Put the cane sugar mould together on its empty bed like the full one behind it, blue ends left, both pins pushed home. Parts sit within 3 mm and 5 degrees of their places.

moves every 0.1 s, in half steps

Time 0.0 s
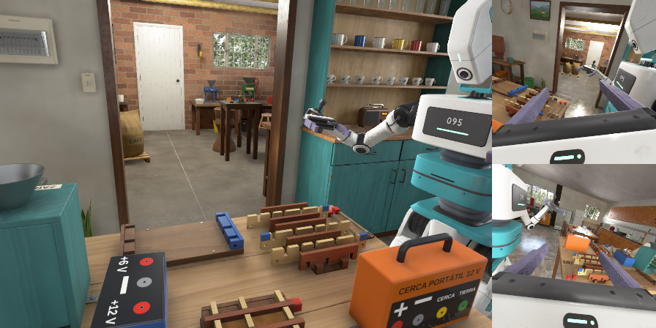C518 R587558539512507401402487487128e647585610 L645536416442507582576469557128e721593384

hold
hold
R501504496502498497500
R501508488506498492500e491502496
R502512479511498488500e485506490
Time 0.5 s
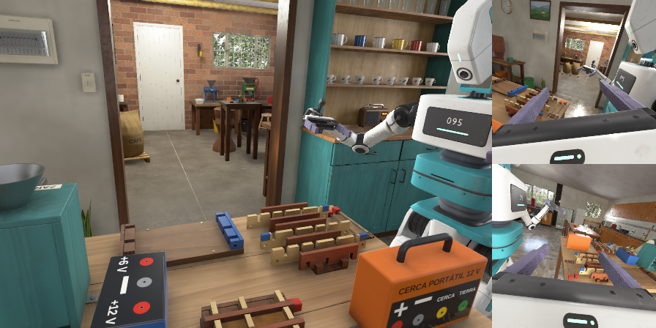C518 R587559537513509401401492486128e646585610 L645536416443507582576469557128e721593384

R503520473513496485500e481506489
R504524469518494481500e475506488
R503526463523496477500e468504483
R502530458527498475500e465502481
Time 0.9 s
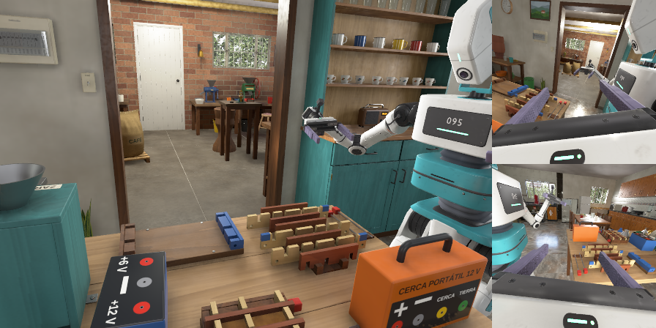C518 R588564529519522404402511483128e640586607 L645536416442507582576469557128e721593384

R504534455531500472500e461502479
R500534454534504470500e457500478
R497534455539506471500e452496475
R496532456542512473500e448492473
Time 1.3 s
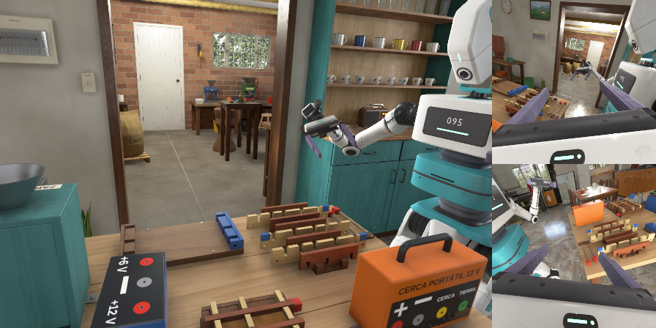C518 R588572519524543413407536492128e631586602 L645536416442507581576469557128e721593384

R492530458546518475500e448488473
R486528464546524478500e448484473
R479524467546530482500e447478472
R476518467543534490500e447474472
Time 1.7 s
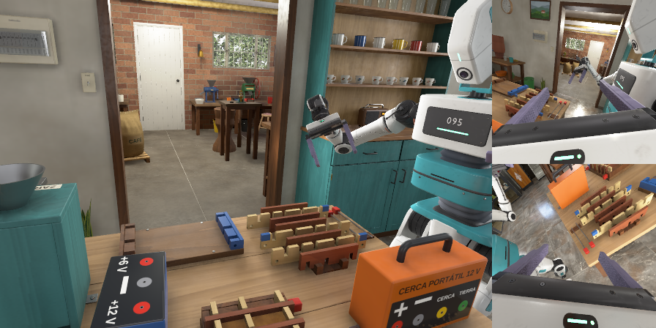C518 R584578511517568429415547525128e619582596 L645536416442507581576469557128e722593384

R477512466538532497500e448470470
R476508467534530503500
R474502471530532508500
R472496477528534512500e456456475
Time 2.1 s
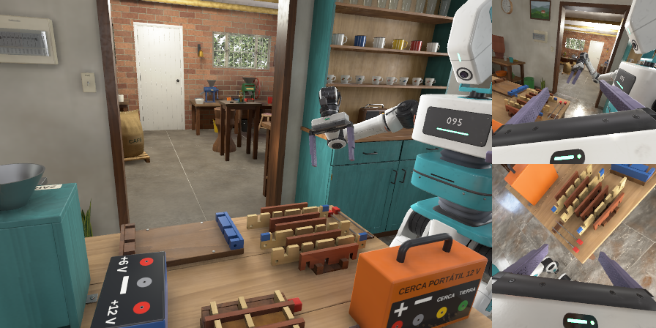C518 R579579504498585448424533556128e607574588 L645536416442507581576469557128e721593384

R470490480523534516500e460448478
R468484486519534518500e466452482
R468480490514534519500e472456481
R468478493510532521500e477458484
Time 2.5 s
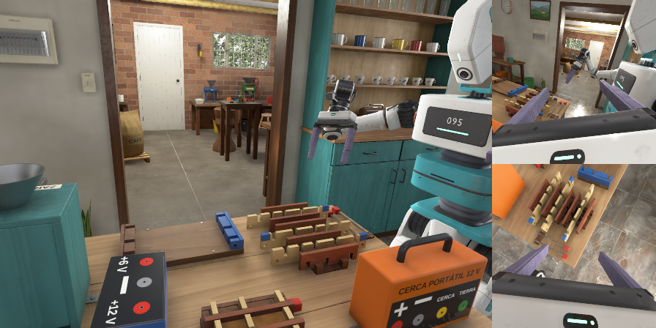C518 R571576501474590464439514578128e599563584 L645536416442507582576469557128e721593384

R472476495507528522500e480458487
R473474497504526519500e483460489
R477474499502524518500e487464491
R481476499502520516500e489470491
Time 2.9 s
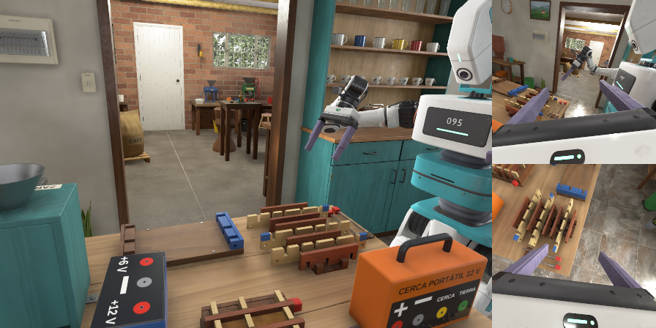C518 R566570501455585474455503589128e595555581 L645536416443507582576469557128e721593384

R486480500501514513500e493476493
R488486499499510509500e496482499
R493492500498506506500
R497496501
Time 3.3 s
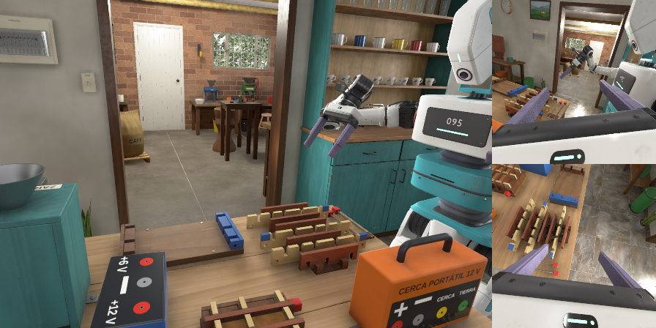C518 R564567500448582478461500592128e594551580 L645536416443507582576469557128e721593384

hold
hold
hold
L489508495496496495492
L476518486491492492477
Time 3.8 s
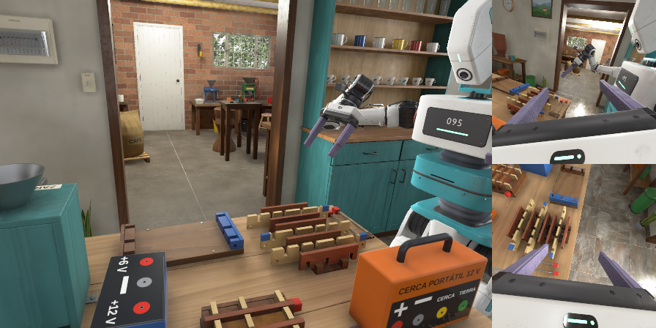C518 R564567500448582477461500592128e594551580 L643538415441510580574468559128e722592383

L464526478487488487500
L455534474485484483465
L448538473482480481500
L447538472480478479486
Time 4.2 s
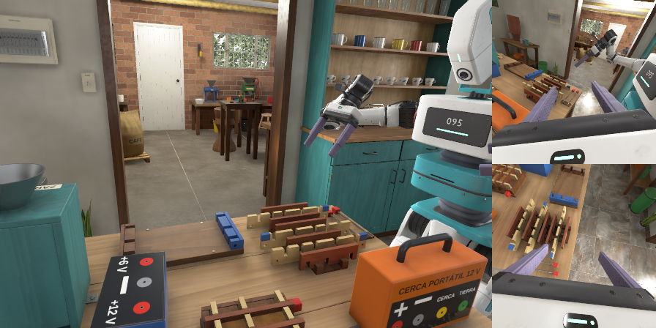C518 R564567500448582477461500592128e594551580 L633545410434528570562467571078e723585378

L448538470480476479500
L451536472480474479487
L453534476483474479500
L456532480483474479489
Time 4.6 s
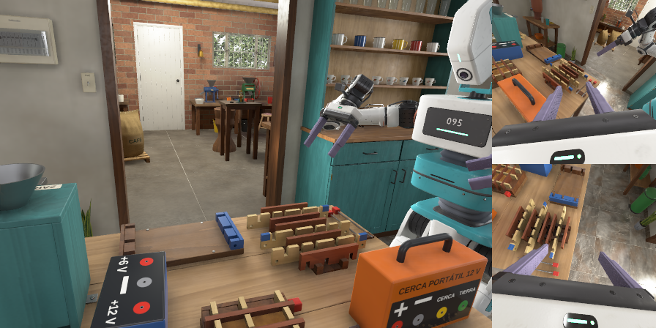C518 R564567500448582477461500592128e594551580 L622553404429548551541470586051e725573371

L459530482483474482500
L462528484483472482490e488442478
L466526487483472482500
L469524489485472483493
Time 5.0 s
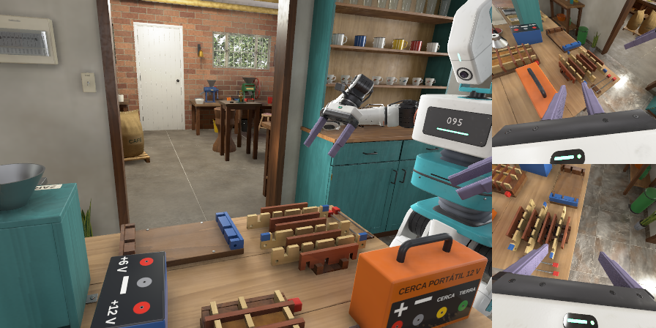C518 R564567500448582477461500592128e594550580 L614560400429564529518477596033e722560365

L472524491487470484500
L474520495487470484495
L478518497487470484500
L481516499488468485497
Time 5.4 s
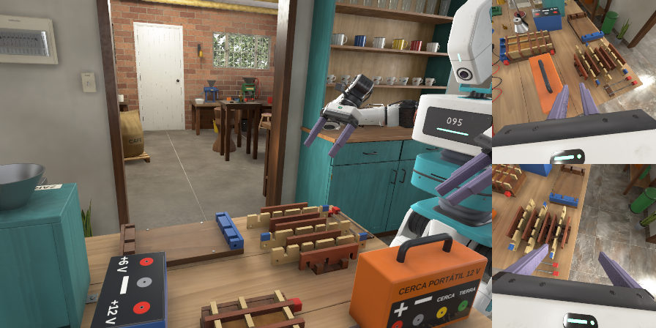C518 R564567500448582477461500592128e594550580 L608564399434575506493486599025e707558364

L485514504488468485500
L488510507488470485500
L490508508489470488500e426482513
L493508507492474490500e444472511
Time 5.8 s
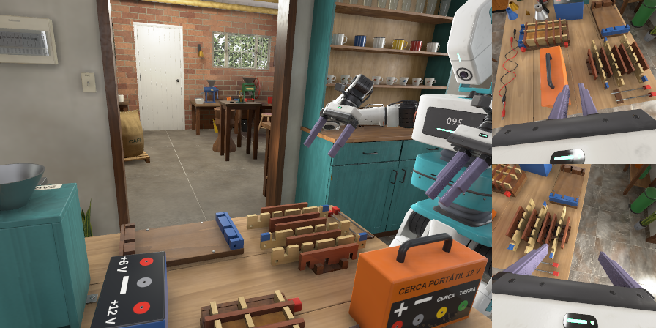C518 R564567500448582477461500592128e594550580 L606567401443581485469496595025e689556367

R500498500 L497504505493480493500e461474508
L499502504496486495500
hold
hold
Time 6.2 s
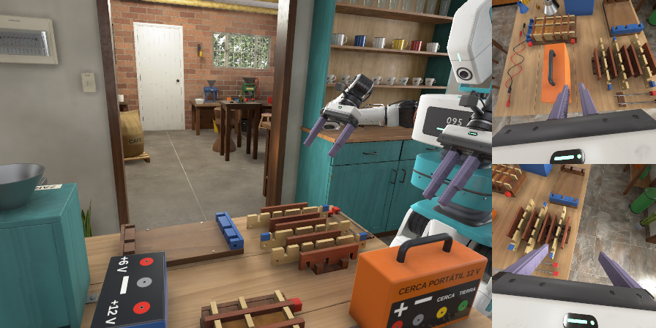C518 R564567500448582477461500592128e594550580 L606567401447582478461500592025e682552369

R500500500 L500500500500500500500
hold
hold
B500500495
B500500487
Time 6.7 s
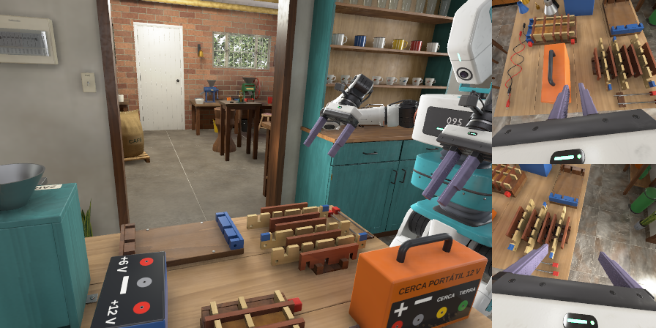C518 R564567501448582478461500592128e594550581 L605567402447582478461500592025e682552369

B500500478
R499500502500502500500 L499500502 B499500469
L499500502 B499500461
R501500503 B499500453
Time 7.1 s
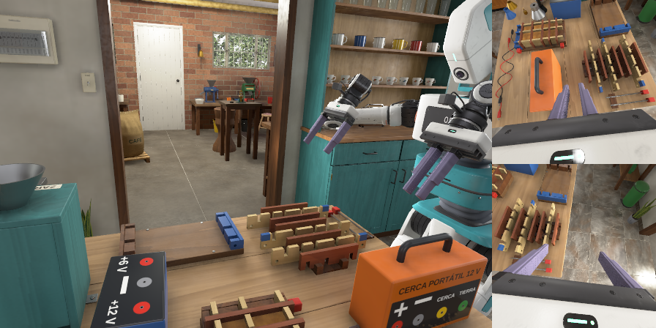C518 R565567514446582483471500596128e602550590 L597567411445582483470500595025e670553371

L499500502 B499500446
B499500440
B499500434
B498500430
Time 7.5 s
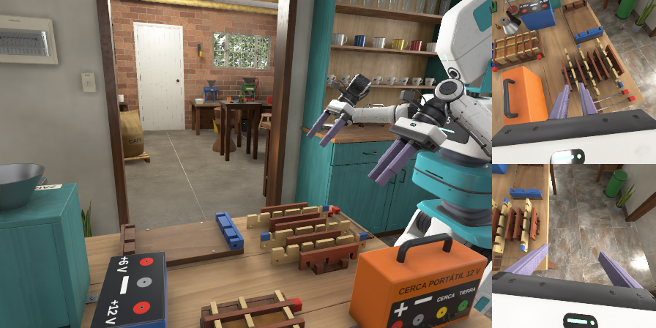C518 R570567539443582493489500599128e621550607 L582567432443582494488500599025e647553379

R502500501 L499500502 B498500426
B499500423
B499500421
B498500421
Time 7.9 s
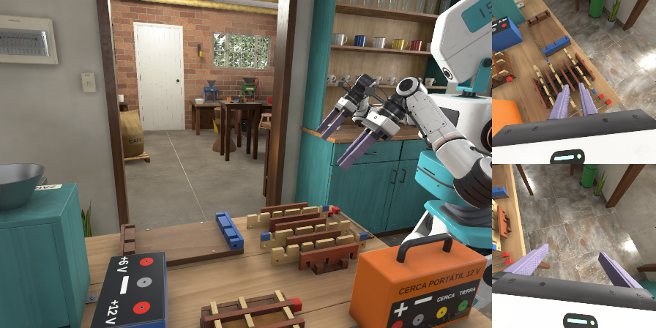C518 R584567569443582507512500599128e649550623 L570567462443582507512500599025e620553395

B498500422
B499500423
B499501426
B498501429
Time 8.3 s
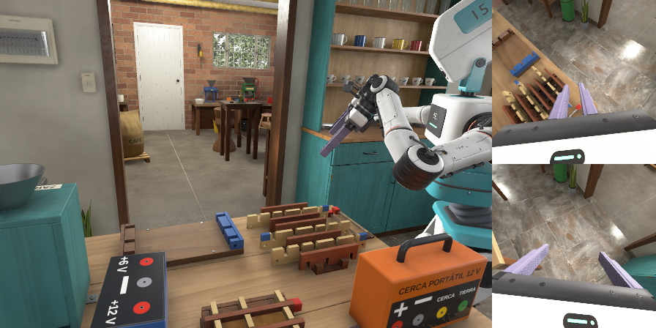C518 R604567595447582520536500593128e681550631 L566567494447582520535500594025e598553418

L501498498 B498500434
B499500439
B499500445
B499500452
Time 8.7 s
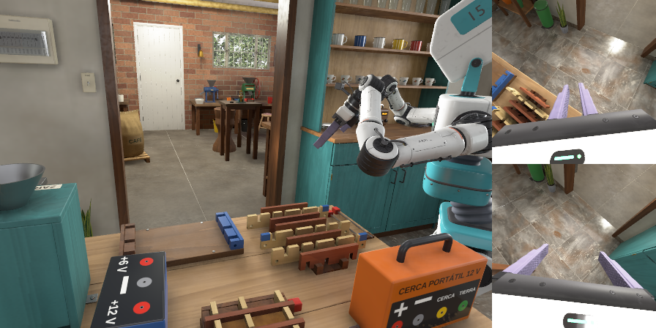C518 R625567611452582530553500585128e707550632 L568567520452582530553500585025e585552439

R498500499 B500500460
L499500497 B500500469
B500500477
B499500486
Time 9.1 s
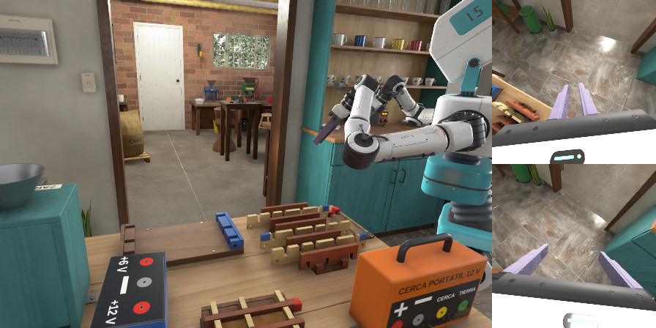C518 R637567619455582535562500579128e721550631 L571567534455582535561500579025e579552451

R498498499 L501500498 B500500493
B508500491
B521500480
R499504504500500500500 B534499465
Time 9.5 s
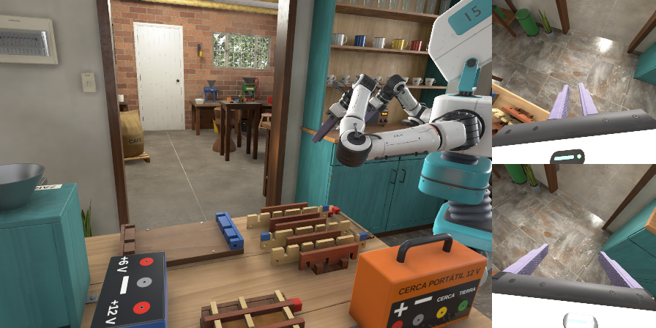C518 R639566623456582537565500576128e722550632 L569567540456582537564500577025e575552458

B546498452
L499500504 B554497443
L499500504 B558497439
B558497439
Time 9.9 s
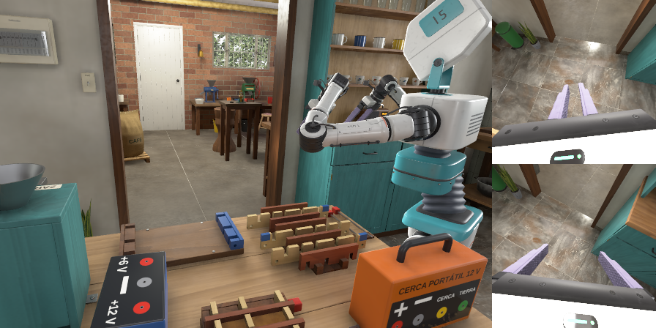C518 R643567648463582544576500564128e728550643 L561567579463582544576500565025e553552496

L502500501 B554497443
B547497450
B537498461
L501498496 B524499474
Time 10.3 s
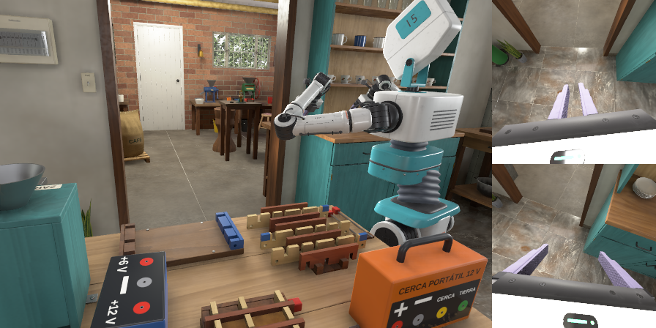C518 R652567670470582549586500552128e735550652 L560567615471582549585500552025e538552534

L499498494 B510500489
R499496494 L499498494502500501500 B503500501
B505500508
R499500502 B511500513
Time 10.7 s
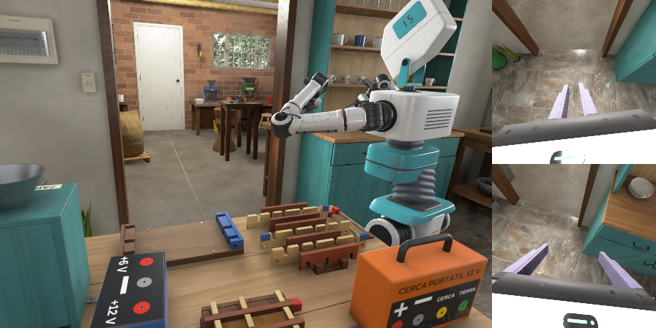C518 R651566673471582549586500551128e734550654 L559567618470582549586500551025e536552538

L498502503 B518500517
B523501522
R497502501 L498500499 B528501527
B533501532
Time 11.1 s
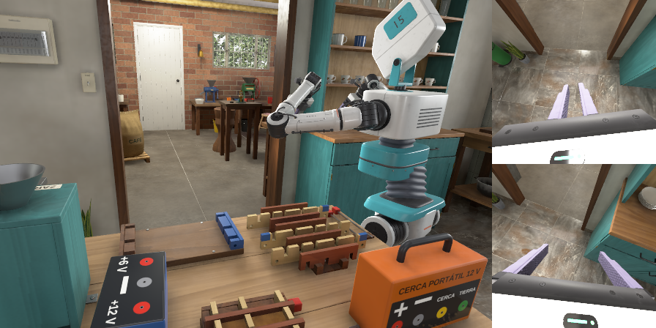C518 R637567680467582547582500557128e720550667 L548567619467582547582500557025e532552537

B537501536
B541501541
B545502545
B549502549
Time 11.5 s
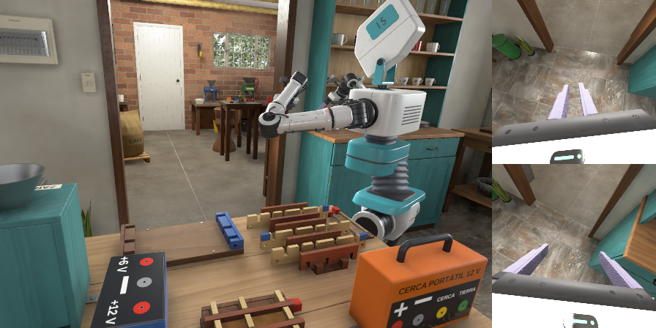C518 R609567690462582543575500566128e693550687 L529567618462582543574500567025e523552535

B553503552
B557503556
B560503559
R498500499500498500500 L498502499 B562503562
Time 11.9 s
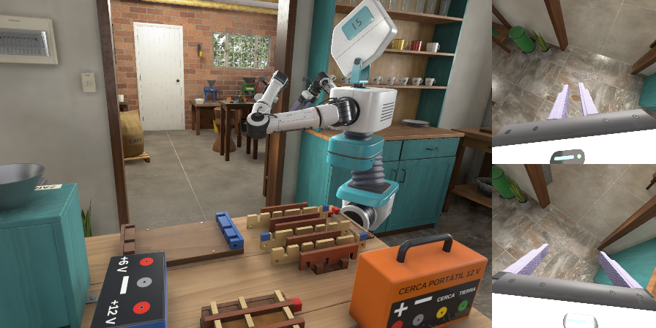C518 R569567698455582535562500578128e653550710 L502567613455582536562500579025e511553530

B564504564
B566505566
L498500499 B569505568
R498500499 B570504570
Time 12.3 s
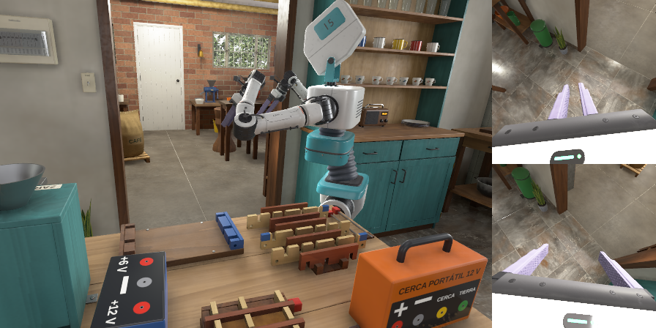C518 R520567698449582525544500590128e600550727 L473567601448582526544500590025e498553521

B571504571
B572505571
B572505572
B572505572
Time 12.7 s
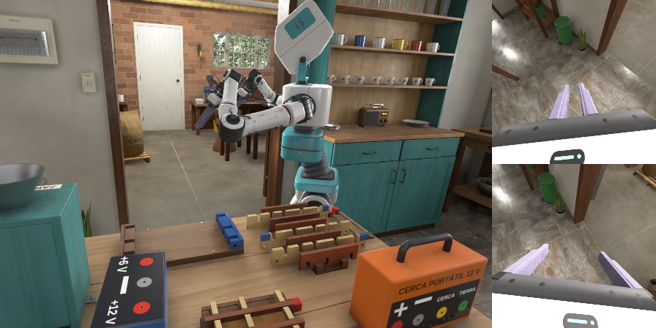C518 R469567686444582513523500597128e541550733 L444567582444582513523500597025e487553510

L501500498 B571505571
B570505570
B569504569
B568504568
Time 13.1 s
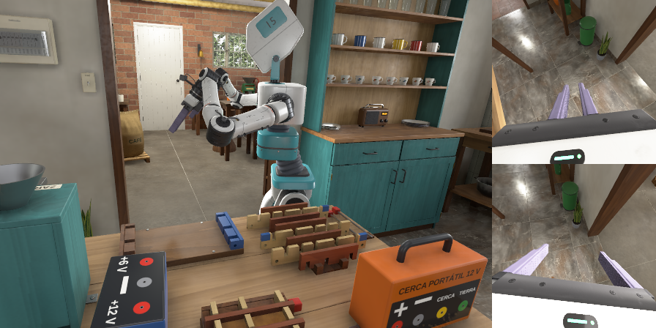C518 R423567664443582500501500600128e482550725 L421567557443582501501500600025e479553496

B567504566
B564504564
B561504561
B558503558
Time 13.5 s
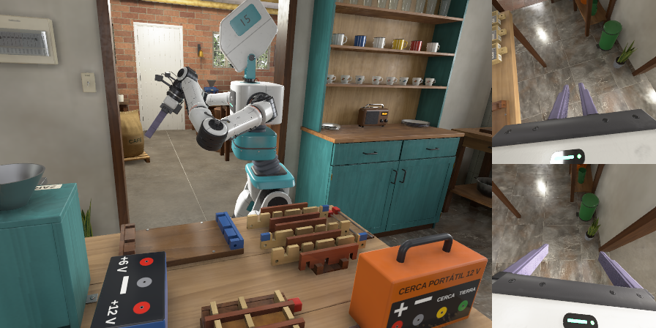C518 R385567636444582489481500598128e431550707 L405567530444582489481500598025e474553482

B555502555
B552502552
B548502548
L500500500 B544502544
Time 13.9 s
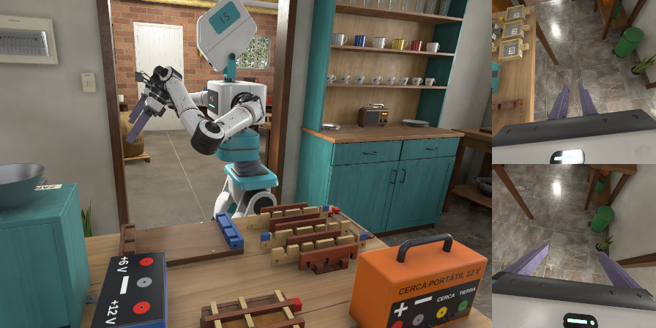C518 R359567608447582480465500594128e393550686 L396567507446582480466500594025e472553470

B540502539
B535501535
B530501530
R501498503 L501498503 B526501526
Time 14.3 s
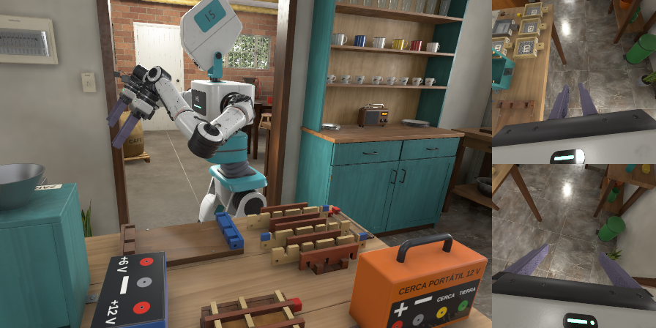C518 R344567586449582474455500589128e370550667 L393567490449582475455500589025e472553462

B521500521
B516500516
B511500510
B506500505
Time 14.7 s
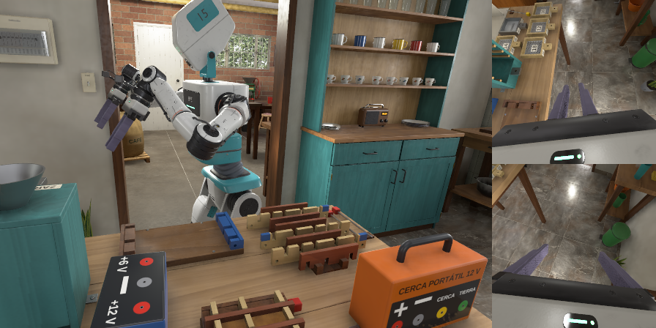C518 R338567576450582472450500587128e359550658 L391567482450582472451500587025e471552458

R502500501 B501500504
B500500510
B500500520
B501500531
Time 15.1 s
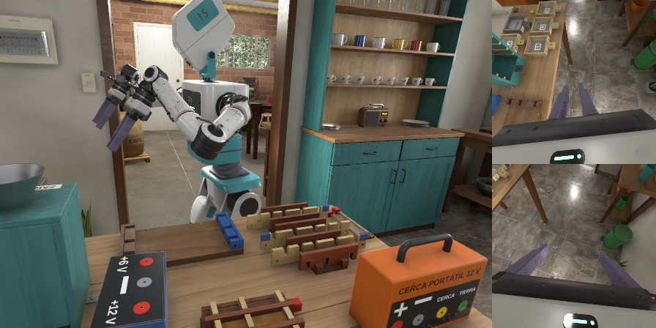C518 R339567571451582470447500585128e357550654 L395567479451582470448500585025e475552458

R499500497 B501500541
L501500498 B501500550
B501500558
R501500498 L503500499 B501500565
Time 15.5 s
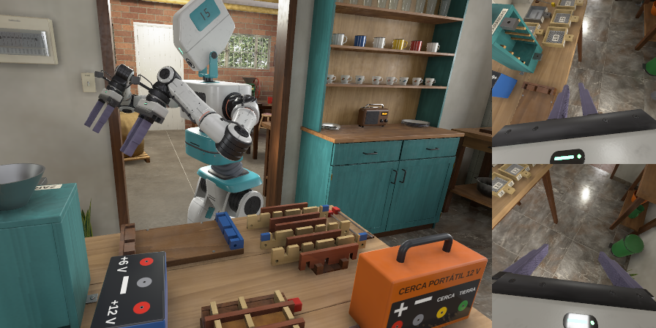C518 R343567551457582463435500576128e348550635 L412567468456582463435500576025e495552460

B501500570
B502500573
B502500575
B501500577
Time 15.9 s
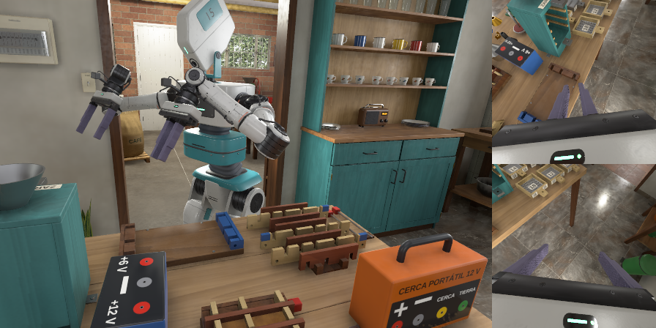C518 R355567522466582454420500560128e341550605 L441567457465582454420500560025e524552468

B501500576
B501500574
B501500570
B501500565
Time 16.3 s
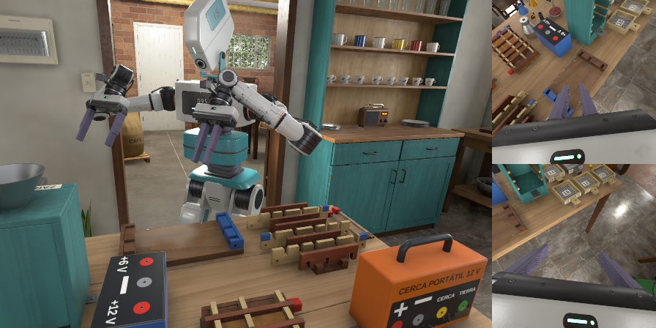C518 R373567496477582448408500540128e340550574 L472567453477582447408500540025e550553482

L500500500 B501500558
B501500551
B501500542
B501500532
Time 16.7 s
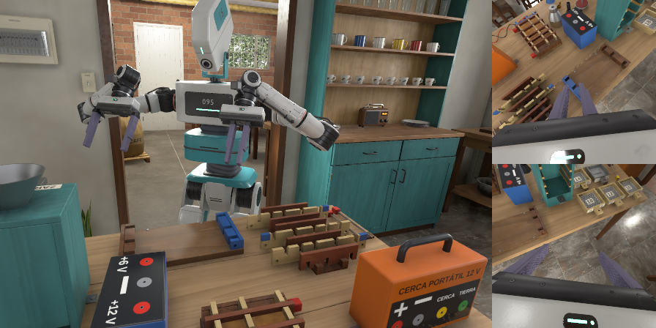C518 R389567481486582445403500524128e344550553 L494567454486582444403500525025e566553496

R499500502 L497500501 B501500522
B500500512
R496500502500502500500 L498500499
hold
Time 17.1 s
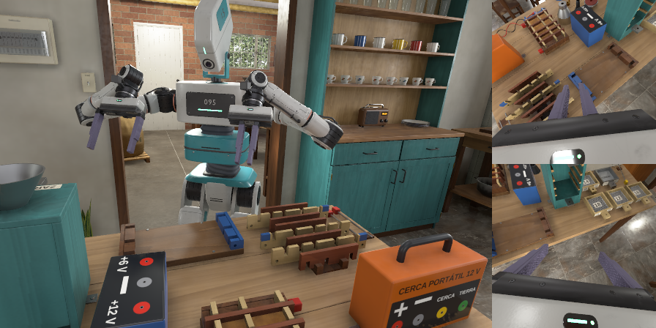C518 R394567477488582444402500521128e346550547 L499567455488582444402500520025e570553500

hold
hold
hold
L504502498500494500500
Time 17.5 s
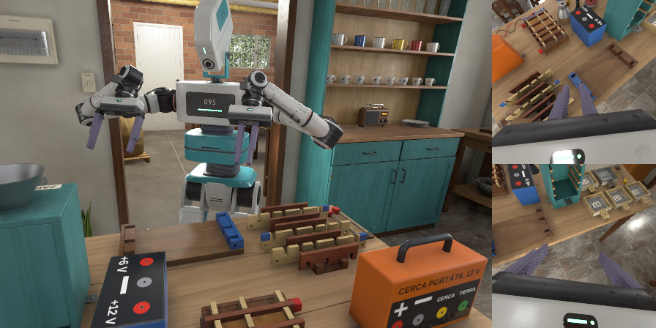C518 R394567478488582444402500521128e346550547 L499567455489582444402500520025e570553500

L511506495500486500500e503490499
L518512491500478500500e509480501
L524514490500472500500e507480500
L525516488500468500500e499474497
